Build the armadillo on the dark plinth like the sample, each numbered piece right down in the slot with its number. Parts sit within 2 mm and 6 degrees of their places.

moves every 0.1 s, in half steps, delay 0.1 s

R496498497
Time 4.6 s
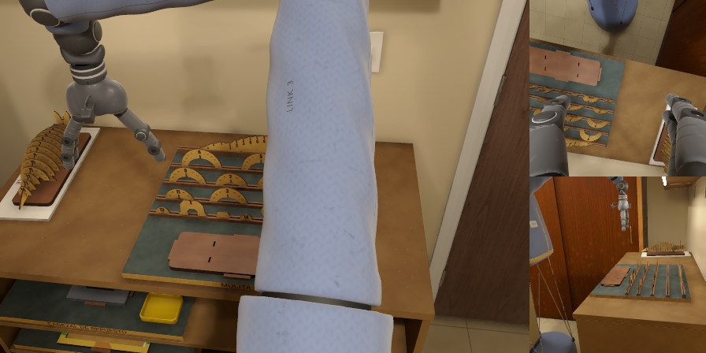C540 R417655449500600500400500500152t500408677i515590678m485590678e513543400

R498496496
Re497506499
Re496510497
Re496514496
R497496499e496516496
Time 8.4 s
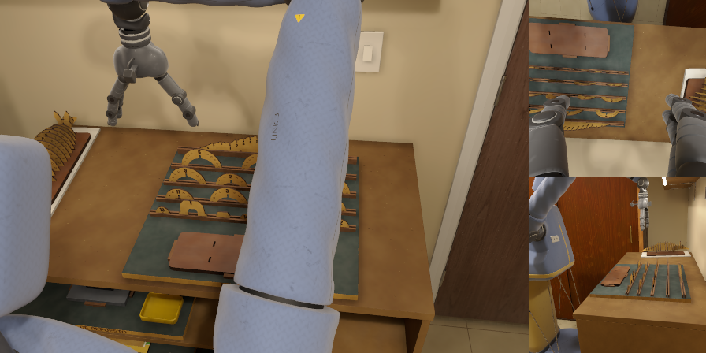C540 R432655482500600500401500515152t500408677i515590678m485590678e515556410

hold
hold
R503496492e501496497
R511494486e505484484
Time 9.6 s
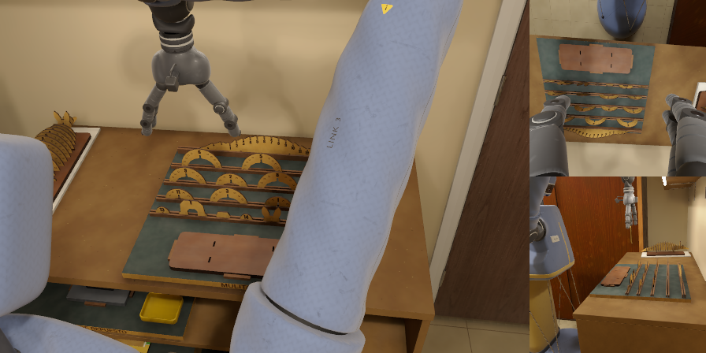C540 R459646459500600501401500515152t500408677i515590678m485590678e542543385

R577470426e565482416
R564476441e539474418
R539484462e521482447
R517490480
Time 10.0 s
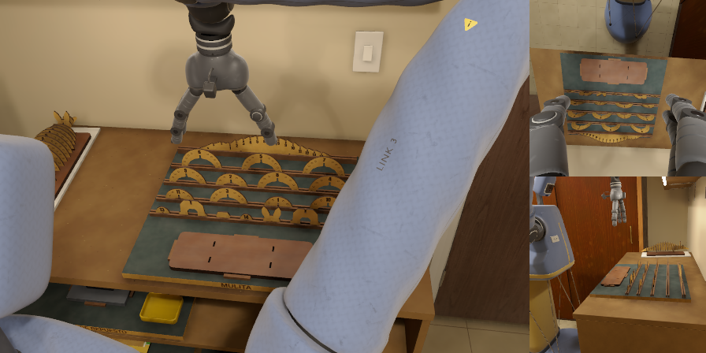C540 R476641444499600501401499515152t500408677i515590678m485590678e557539366

R504496496499500498500
hold
hold
hold
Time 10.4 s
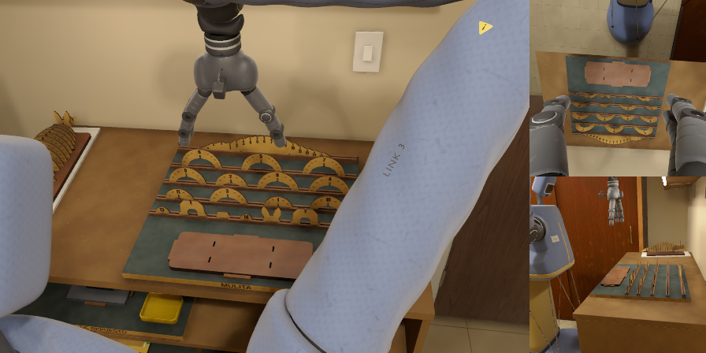C540 R479640441500600500401500515152t500408677i515590678m485590678e559538363

hold
hold
hold
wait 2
R494496496
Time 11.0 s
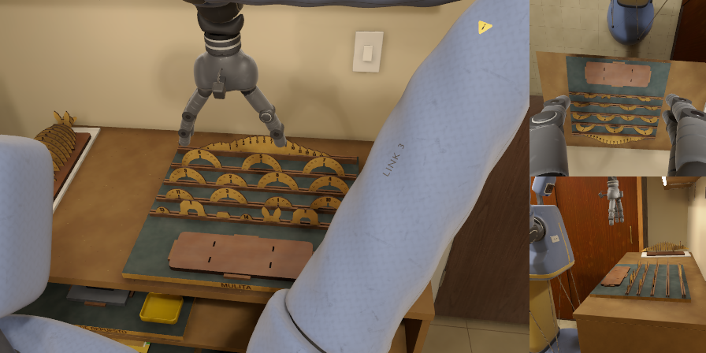C540 R479640441500600500401500515152t500408677i515590678m485590678e559538363

hold
hold
hold
R497508499500498500500t500508500i500492500m500492500
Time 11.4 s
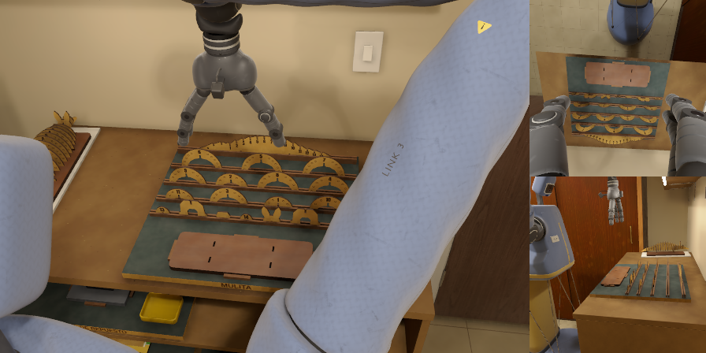C540 R479639441500600500401500515152t500408677i515590678m485590678e559538363

R494518501500496500500t500512500i500488500m500488500
R489532505500490500500t500511500i500489500m500489500
R485542510500482500500t500509499i500490499m500490499
R477554516498470501500t500507500i500489500m500489500e492518538
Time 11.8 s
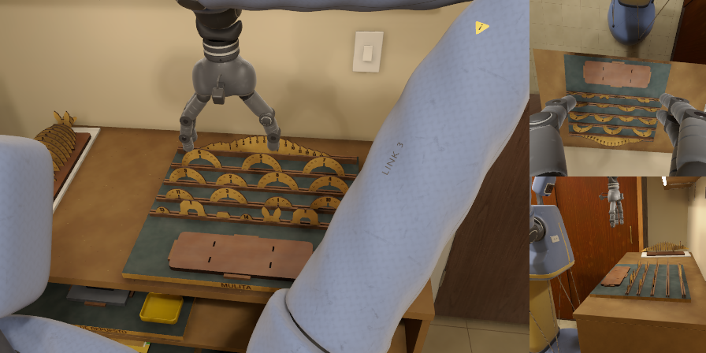C540 R478644442500600500401500512137t500419677i515579679m485579679e559540366

R470562524498462501500t500506500i500489500m500489500e483518547
R463568530499454503500t500506500i500489500m500489500e479522555
R459574534499446503500t500507500i500489500m500489500
R459578534499444503500t500507500i500489500m500489500
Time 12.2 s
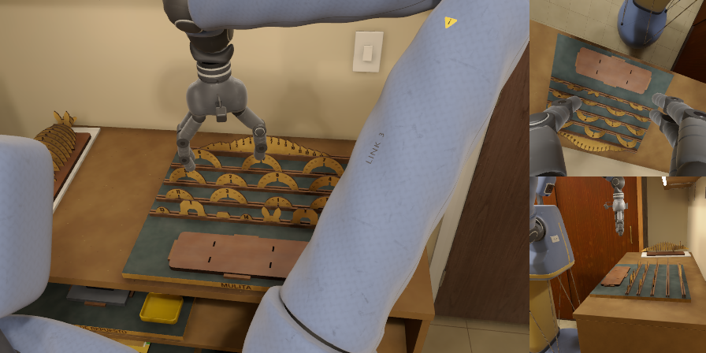C540 R472657447499600498401499484115t500428677i515565678m485565678e554543376

R458580537499442503500t500508500i500488500m500488500
R458582537500442504500t500509500i500488500m500488500e461532564
R455582536500442504500t500509500i500488500m500488500e455530563
R455582536502442504500t500509500i500488500m500488500e452534564
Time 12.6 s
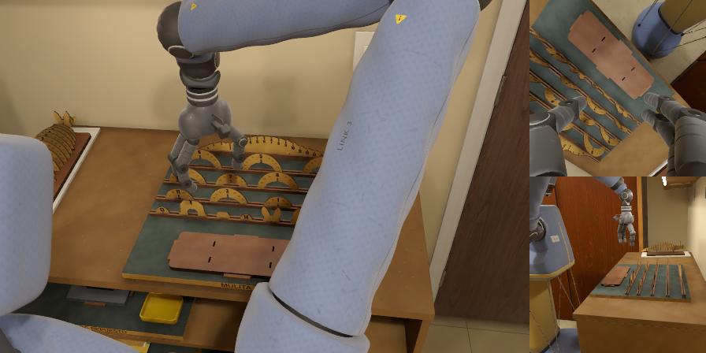C540 R464675455499600496417496444091t500438677i515551678m485551678e545549391

R458580537501442502500t500509500i500488500m500488500e449536564
R458576537499444503500t500509500i500488500m500488500e445536559
R459572534499446503500t500511500i500488500m500488500e445536555
R462566530502450504500t500512500i500487500m500487500e451534549
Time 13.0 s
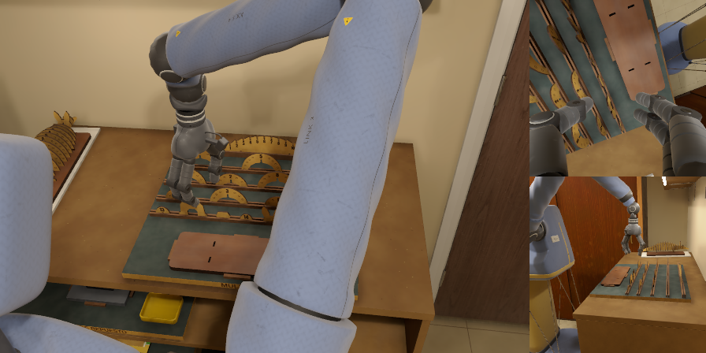C540 R455693464499600493449494414066t500449677i515537678m485537678e532556404

R469558527502458504500t500512500i500493500m500493500e469546549
R477548521501470502500t500513500i500494500m500494500e491554545
R484540513501478502500t500513500i500496500m500496500e496548536
R491526504500488500500i500499500m500499500
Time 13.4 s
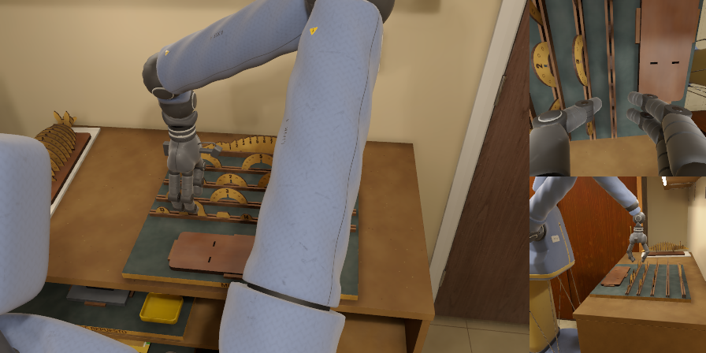C540 R448707470499600492478492403040t500464677i515526678m485526678e525565414

R494514501t500507498i500493498m500493498
R495506498503498501500t500504500i500499500m500499500
Rt500507498i500495499m500495499
R499498498500500500500t500513496i500492497m500492497
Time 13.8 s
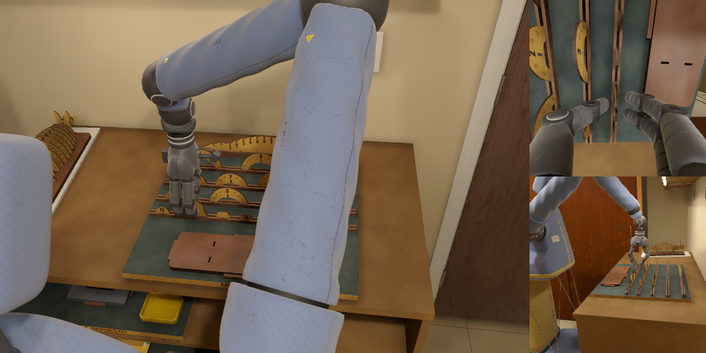C540 R447712471499600492484492402024t500474676i515521678m485521678e524568417

Rt500500501i500502500m500502500
Rt500496502
Ri500506502m500506502
hold
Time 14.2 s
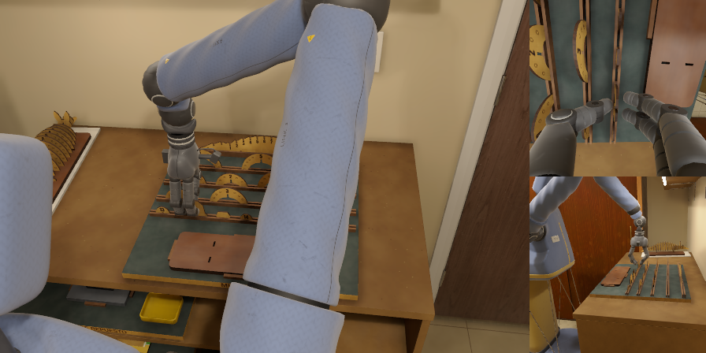C540 R447712471499600492484492402019t500478676i515520677m485520677e524568417

hold
hold
R498498501
hold
R500498500
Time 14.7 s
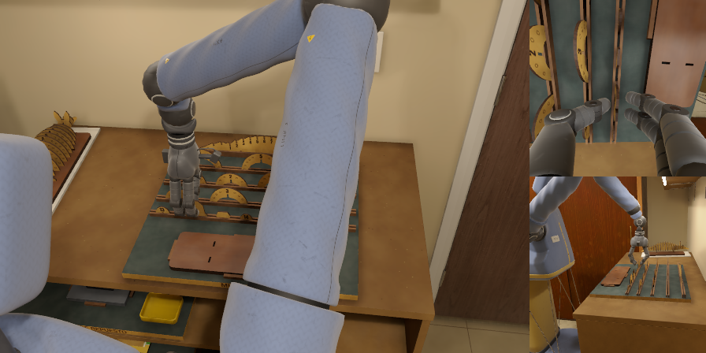C540 R447712471499600492484492402023t500476677i515522678m485522678e524568417

R500498500
R500500500
R498502501
R497502499
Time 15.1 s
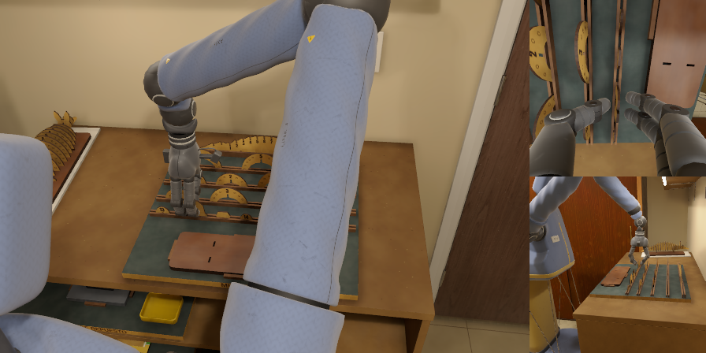C540 R447712471499600492484492402023t500476677i515522678m485522678e524569417

hold
R499500498
hold
hold
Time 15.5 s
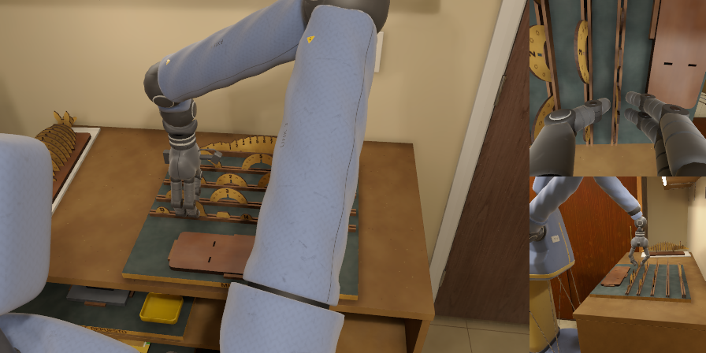C540 R447713471499600492484492402023t500476677i515522678m485522678e524569418

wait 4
R496498497t500505500i500495500m500495500
hold
R496498497t500505500i500495500m500495500
Rt500505500i500495500m500495500
Rt500505500i500495500m500495500
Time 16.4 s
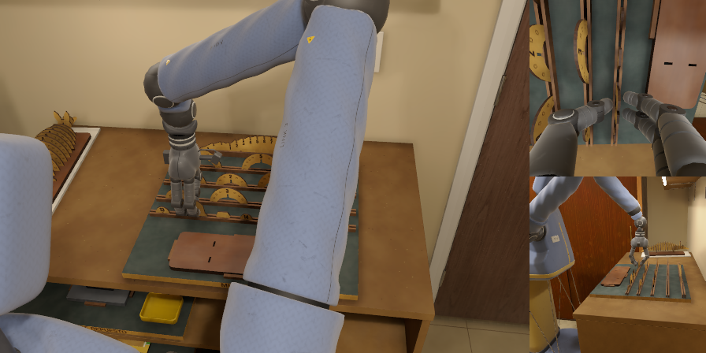C540 R447713471499600492484492402014t500481677i515518678m485518678e524569418

Rt500505500i500495500m500495500
Rt500505500i500495500m500495500
Rt500505500i500495500m500495500
Rt500501500i500495500m500495500
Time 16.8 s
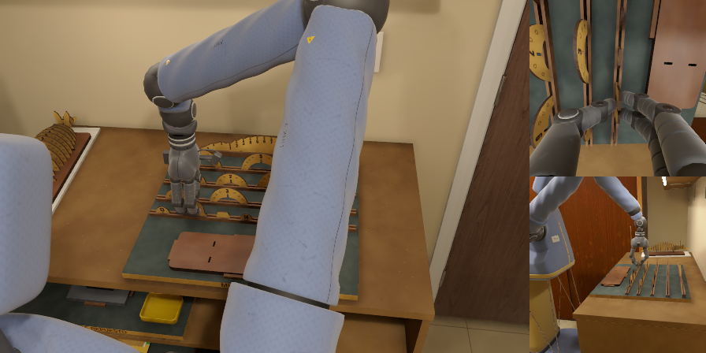C540 R447713471499600492484492402003t500487677i515512678m485512678e524569418

Rt500506497i500496498m500496498
Rt500517491i500488494m500488494
Rt500528485i500481490m500481490
Rt500529483i500478489m500478489
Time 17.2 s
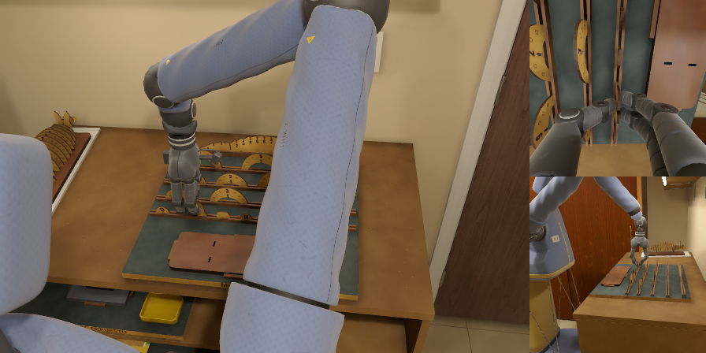C540 R447713471499600492484492402000t500488676i515510678m485510678e524569418

hold
hold
hold
Rm500478489
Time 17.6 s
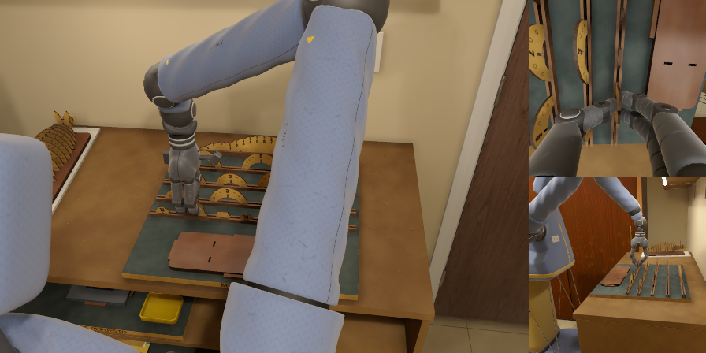C540 R447713471499600492484492402000t500490676i515510678m485510678e524569418

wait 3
R497494499
R497490499
R496486497
R498482496
R498480496500498500500
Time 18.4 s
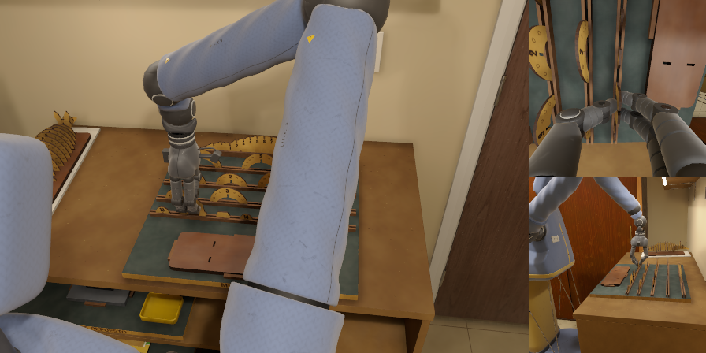C540 R447711471499600492484492402000t500490676i515510678m485510678e524568417

R500480496500496500500
R503482487500486500500
R506484477500470500500e493476486
R512488465500452500500e498476483
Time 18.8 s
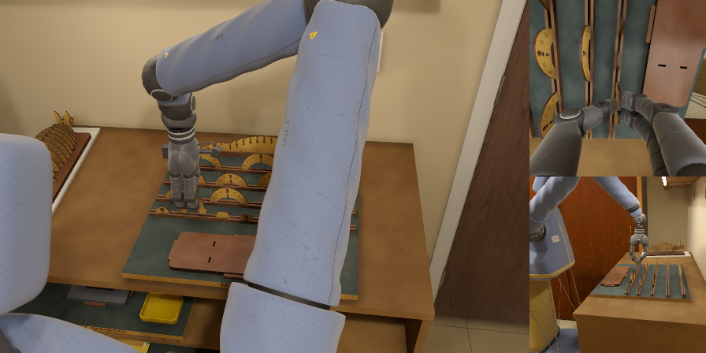C540 R448708470499600492489492401000t500490676i515510678m485510678e525566415

R517490453499436498500e516492487
R521492447499426498500e519490484
R521494445500422500500e506474477
R521496443499420498500e518484482
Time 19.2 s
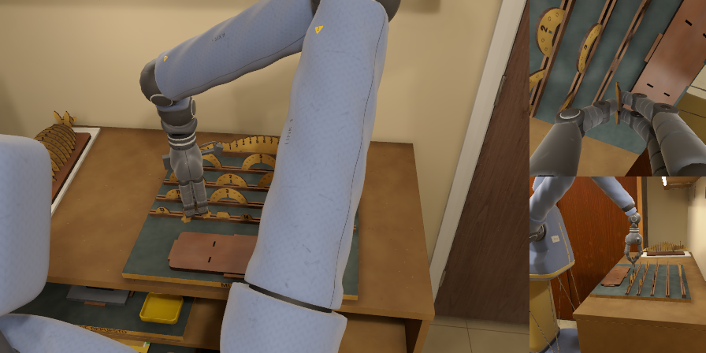C540 R452706461503600493533492406000t500490676i515510678m485510678e526561411

R521498443499420498500e528498488
R521502445497420499500e521490483
R522502446499422498500e509478478
R519504448499432498500e505478479
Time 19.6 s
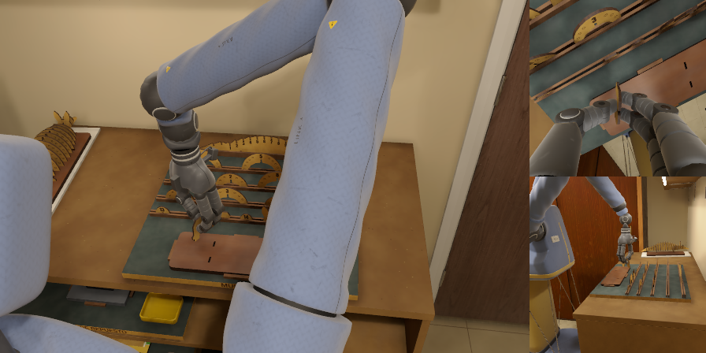C540 R457706449507600495581492442000t500490676i515510678m485510678e530557406

R514504457500444500500e513490487
R508506471498460501500e525514501
R504506487497478499500e529528513
R502506495e520524513
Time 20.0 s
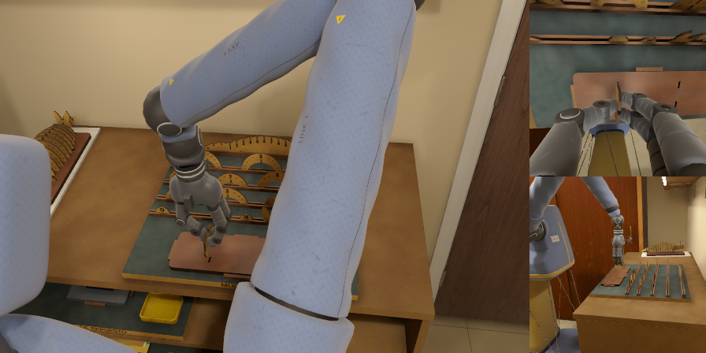C540 R460707440508600499598492480000t500490676i515510678m485510678e533555403

R499500498500498500500e510512506
hold
hold
hold
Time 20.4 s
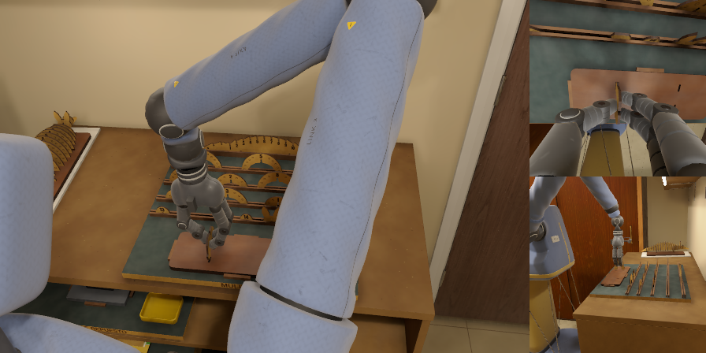C540 R461708440508600498598492484000t500490676i515510678m485510678e536558404

hold
hold
hold
R496500497501500497500
R495504498
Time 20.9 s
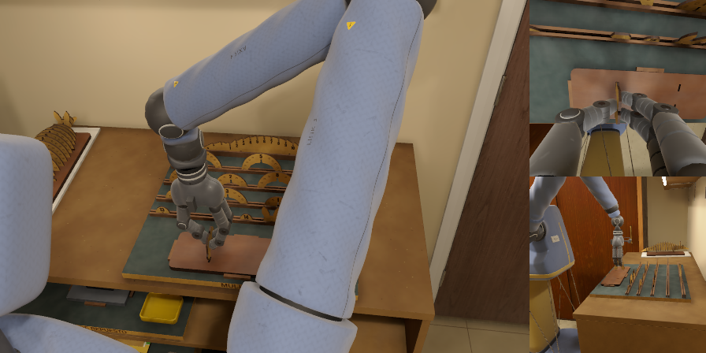C540 R461708440508600498598491484000t500490676i515510678m485510678e536558404

R494506501500500496500
R496504502t500527485i500478489
R497502499
R498502496
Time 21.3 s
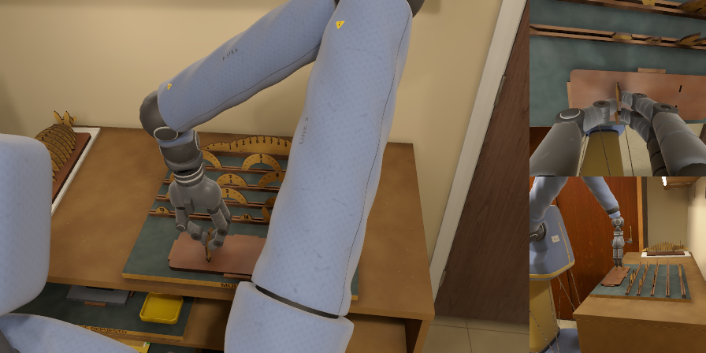C540 R460710440511599498598489484000t500490676i515510678m485510678e532558406

R498502496
R499500498
R501502497
R504502498
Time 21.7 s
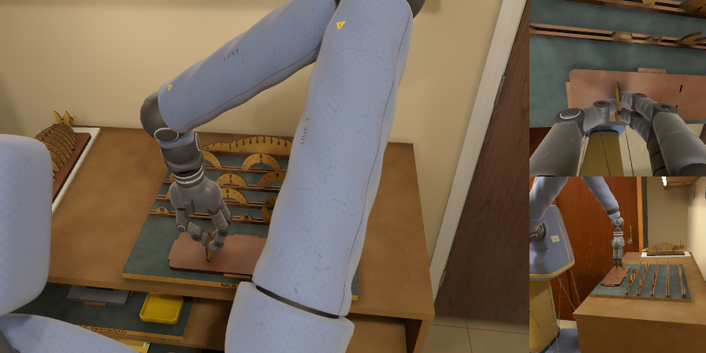C540 R460710440511599498598489484000t500490676i515510678m485510678e532558406

R505502497
R505502497
R505502497500500500500
hold
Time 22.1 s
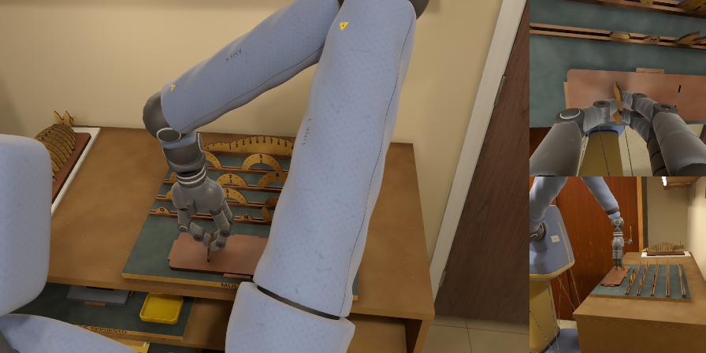C540 R462710440510599498598489484000t500490676i515510678m485510678e534558406

hold
R496500497
R493500499
R491500500
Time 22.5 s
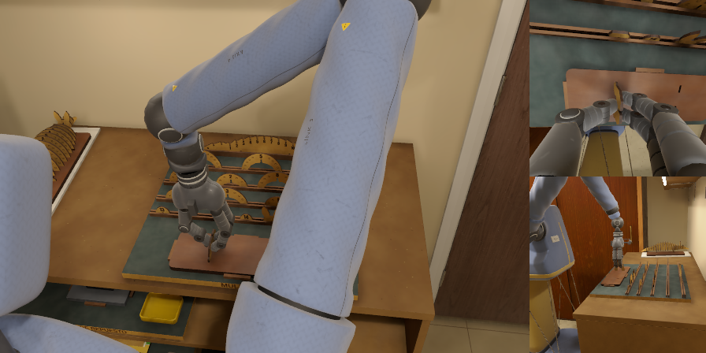C540 R462710440510599498598490484000t500490676i515510678m485510678e534559406

R493500499
R495504498
R497506499
R497506499
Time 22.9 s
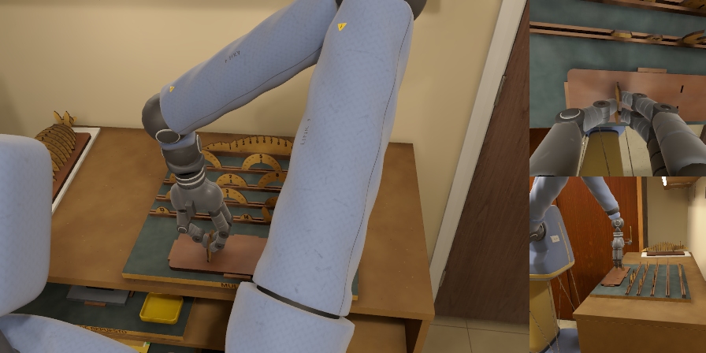C540 R461711440511599498598489484000t500490676i515510678m485510678e533559407

R497506499
R497506499
R497506499
R497506499
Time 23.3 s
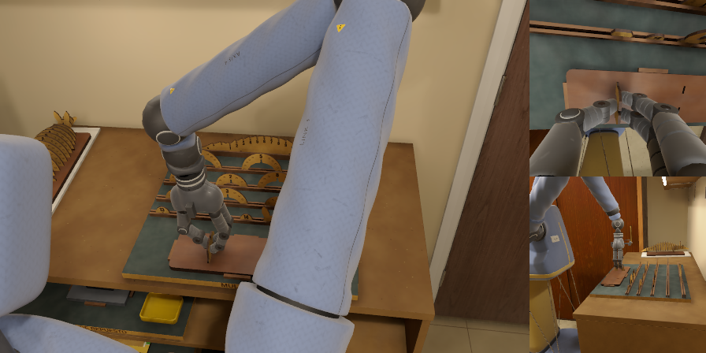C540 R461712440511599498598489484000t500490676i515510678m485510678e533560407

R497506499
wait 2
R497500499t500518491i500485493m500485493
R497496499t500504499i500496499m500496499
Rt500499500i500501500m500501500
R499496498t500498500i500502500m500502500
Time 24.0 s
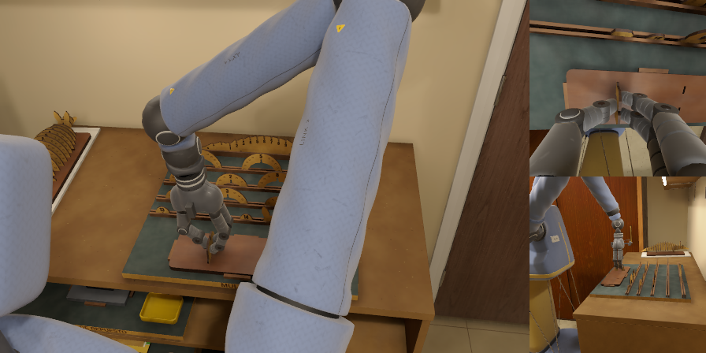C540 R461712440511599498598489484000t500489676i515511678m485511678e533560408

R499486498t500497499i500503499m500503499
R499474498t500495500i500505500m500505500
R499456498t500495500i500505500e506476477
R502444499500504500500e511470468
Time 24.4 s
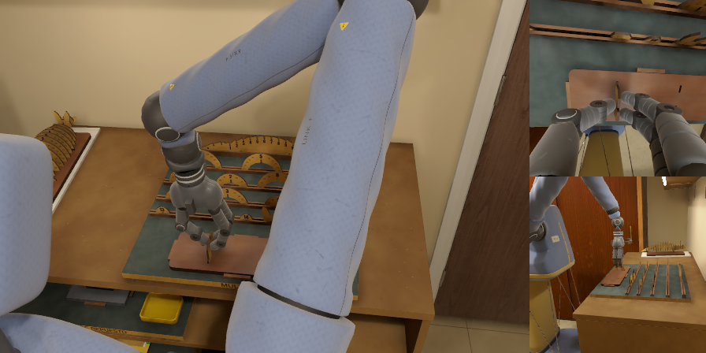C540 R461709440510599498598489484008t500484676i515515678m485515678e534559406

R516440505500516500500m500502500e523476466
R533444512500528500500e538484465
R555450520500546500500e555494463
R573458526501562502500e567504464
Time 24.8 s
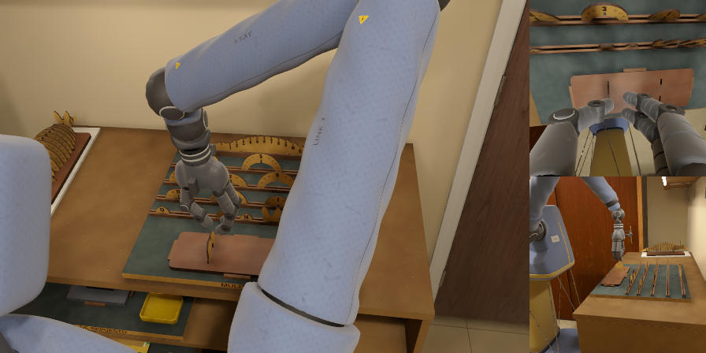C540 R466696442510600497595490469013t500482676i515517678m485517678e538553398

R588466532503572501500
R592472532502576499500
R593482534502578499500
R593492534502578499500
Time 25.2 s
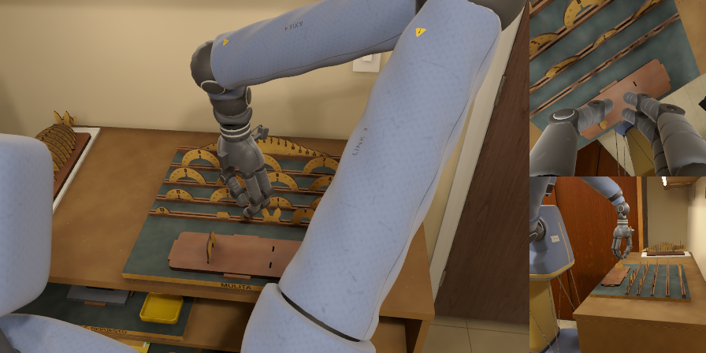C540 R486690449506600494565491424013t500482676i515517678m485517678e555555390

R593502534502578499500e585564487
R590512533502576499500
R584528529502570499500
R568536524504558498500
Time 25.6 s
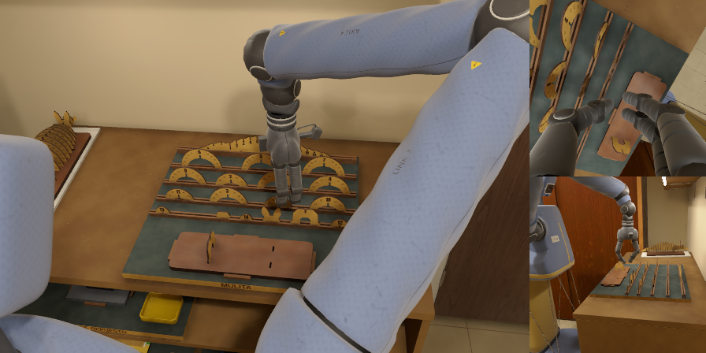C540 R506692457501600493513492401013t500482676i515517678m485517678e572566385

R547548517504542498500
R527556509502526499500
R512564505502512499500
R503564501e521564525
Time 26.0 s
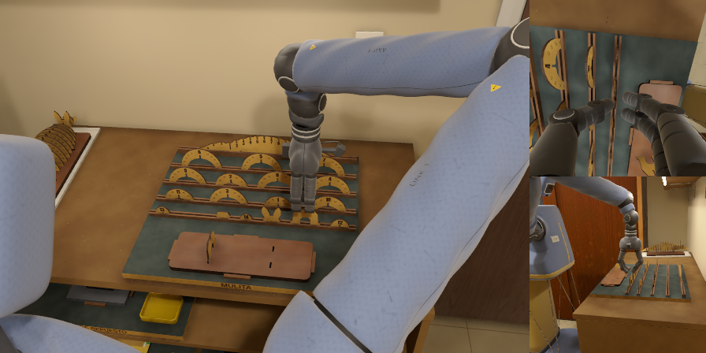C540 R516703460499600493484493401013t500482676i515517678m485517678e581576385

R499544498e521556519
R498522496
R496506497
hold
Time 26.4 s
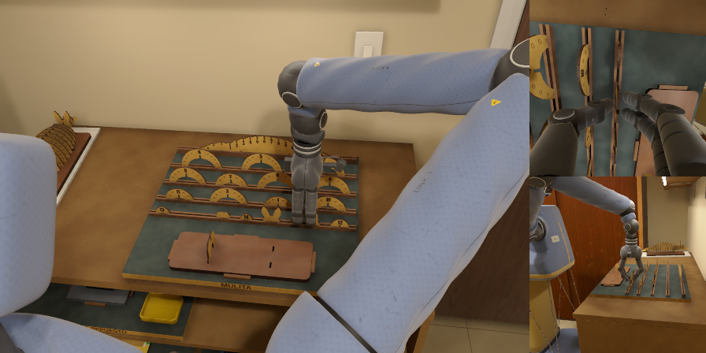C540 R516712460500600494484494401013t500482676i515517678m485517678e584585389

hold
hold
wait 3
R499498498t500504500i500496500m500495500
R500498500
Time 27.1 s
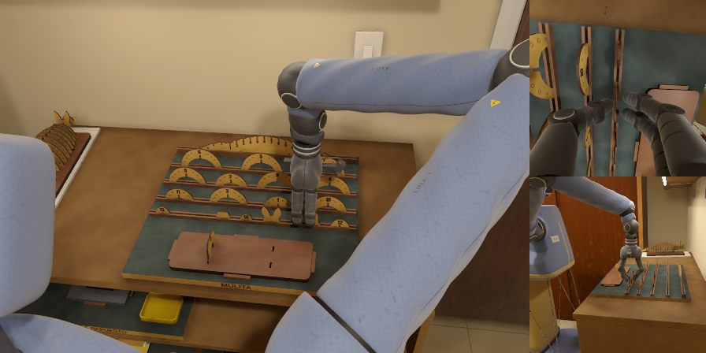C540 R516713460500600494484494401013t500482676i515517678m485517678e584586389

R500498500t500504500i500496500m500495500
Rt500504500i500495500m500495500
Rt500504500m500495500
Rt500504500i500495500m500495500
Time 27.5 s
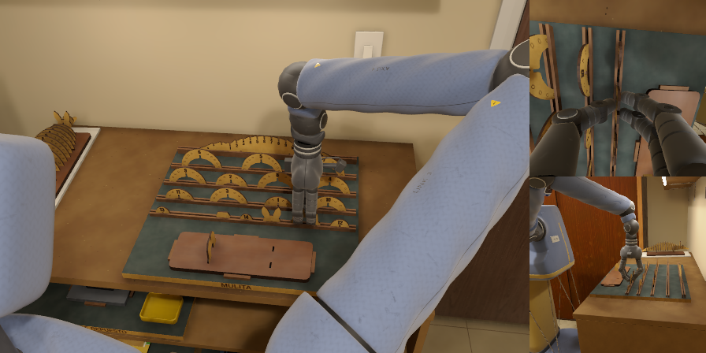C540 R517713460500600494484494401003t500486676i515513678m485512678e584586389

Rt500504498i500497498m500496498
Rt500515492i500489494m500488494
R497494499t500525486i500481491m500480490
R497488499t500528484i500479490m500478489
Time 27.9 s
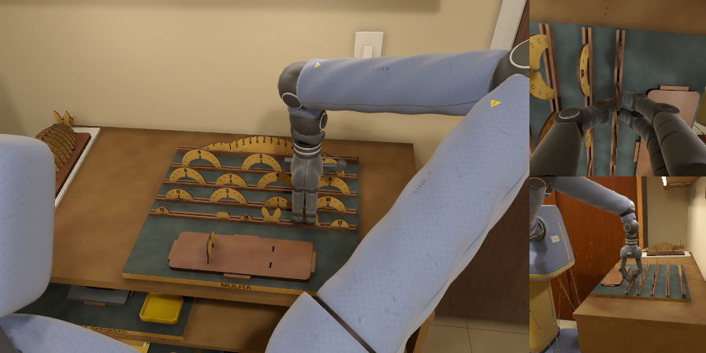C540 R517713460500600494484494401000t500489676i515510677m485510678e584586389

R499482498i500479490m500478489
R498480496
R496478496500498500500t500526485
R493480495499492498500
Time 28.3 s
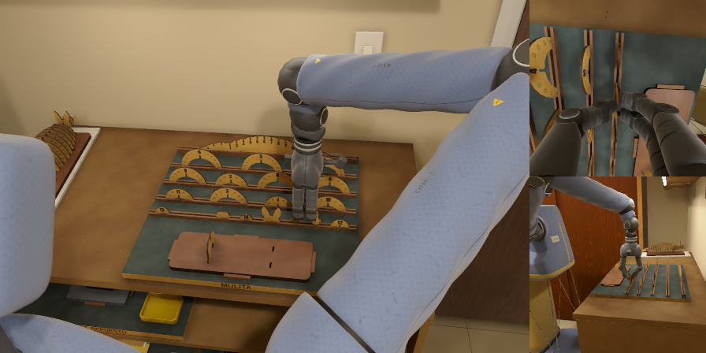C540 R517709460500600494484494401000t500490675i515510677m485510678e584585388

R487482487499478498500
R479486477499460498500
R471488465500442500500e487478497
R465490457500430500500e483474497
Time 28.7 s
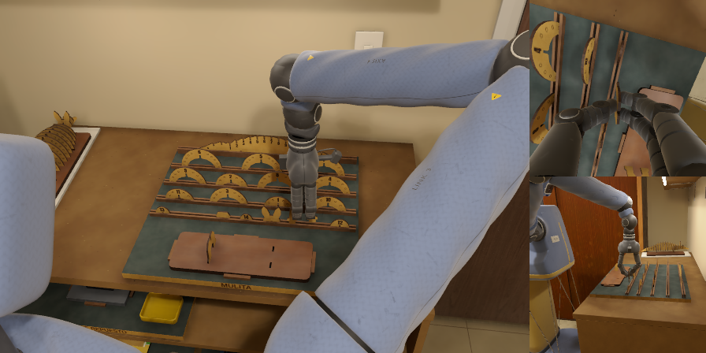C540 R514707457502600494506494400000t500490675i515510677m485510678e583582388

R461492453499424498500e480476501
R459496454497422499500e481478503
R460500455497420499500e484480504
R462500454497420499500e486482503
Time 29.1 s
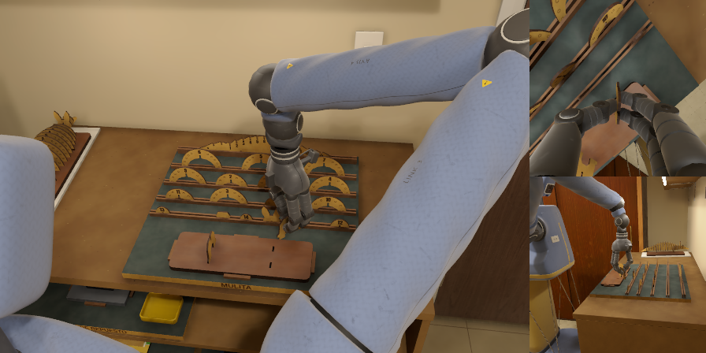C540 R506706447505600495560493420000t500490675i515510677m485510678e578575387

R462502452497422499500e486486503
R463502454500426500500e487486500
R468504462500438500500
R475504472498452501500
